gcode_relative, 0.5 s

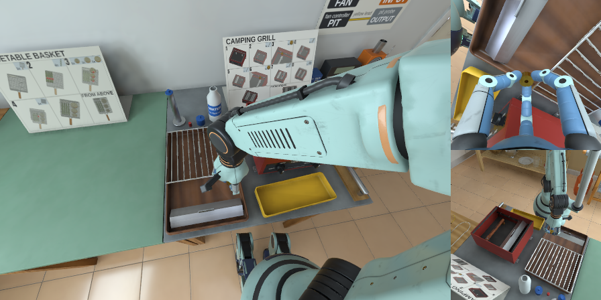R 246 193 79, 0 -1 -100, 96 27 0, 18, tips 0 -16 146, 15 10 146, -13 10 146. Base. Head 0 57. Camera 47 210 576, 54 0 -84, 0 -100 0

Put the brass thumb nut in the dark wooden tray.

G91 G1 X-6.1 Y7.0 Z-16.5 A0.0 B0.0 C-4.7 S2.7
M100 (thumb) -1.0 -3.2 1.3
M100 (index) 3.2 1.6 1.4
M100 (middle) -2.8 3.7 2.3
